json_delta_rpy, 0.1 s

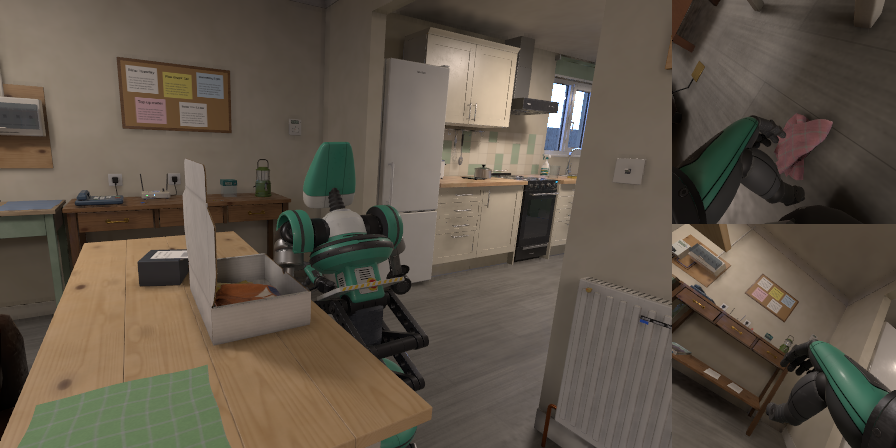R 481 27 576, 87 9 -48, 48 6 88, 59, tips 15 10 124, 21 84 126, 4 84 125, -12 84 122, -28 85 109. L 195 331 98, -16 -30 -94, -28 -90 34, 80, tips 15 0 124, 21 -95 126, 4 -94 125, -13 -95 122, -28 -95 107. Base. Camera -1098 717 1205, 86 -47 -21, -48 -88 3

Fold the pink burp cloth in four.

{"left": {"position": {"x": 0.6, "y": 0.4, "z": -2.3}, "rotation": {"roll": 0.0, "pitch": 0.1, "yaw": 0.7}, "grip": 0.82, "thumb": {"thumb_x": 0.2, "thumb_y": -0.9, "thumb_z": 0.1}, "index": {"index_x": -0.1, "index_y": -0.4, "index_z": -0.9}}}
